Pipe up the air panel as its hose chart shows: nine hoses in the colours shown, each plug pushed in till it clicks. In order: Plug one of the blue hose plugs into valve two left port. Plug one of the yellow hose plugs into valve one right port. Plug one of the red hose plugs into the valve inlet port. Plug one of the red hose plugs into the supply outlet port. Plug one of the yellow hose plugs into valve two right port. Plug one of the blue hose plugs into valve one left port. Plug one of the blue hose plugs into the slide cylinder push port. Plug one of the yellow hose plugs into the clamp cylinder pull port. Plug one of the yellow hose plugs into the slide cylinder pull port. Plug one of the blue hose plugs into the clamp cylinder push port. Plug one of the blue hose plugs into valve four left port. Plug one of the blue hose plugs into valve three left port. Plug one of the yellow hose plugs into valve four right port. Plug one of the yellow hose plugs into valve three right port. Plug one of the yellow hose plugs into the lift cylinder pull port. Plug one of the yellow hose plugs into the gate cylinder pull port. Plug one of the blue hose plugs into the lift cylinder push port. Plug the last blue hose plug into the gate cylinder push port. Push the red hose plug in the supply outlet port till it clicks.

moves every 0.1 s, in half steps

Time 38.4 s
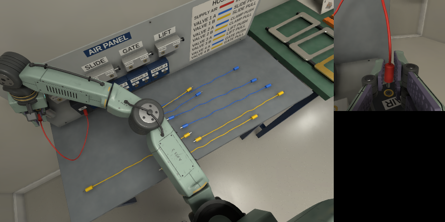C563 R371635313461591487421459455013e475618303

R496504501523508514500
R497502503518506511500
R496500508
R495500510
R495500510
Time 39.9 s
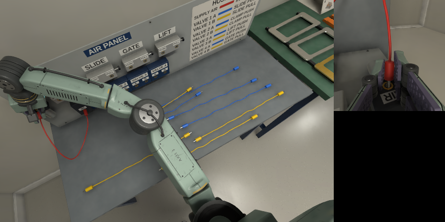C563 R368637317457590495421460453013e475618303

R500492513
hold
hold
hold
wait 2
R501492508
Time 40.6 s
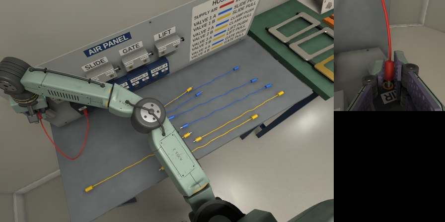C563 R368637317457590496421460453013e476618304

R503494503
R505496494
R508498487
R507502483
R506504486
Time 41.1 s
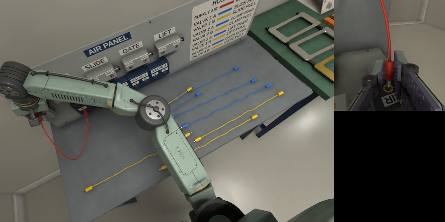C563 R370637314455589498421459454013e479618306

hold
R501500497
hold
hold
R499496504487494492500
R500492506472488484500
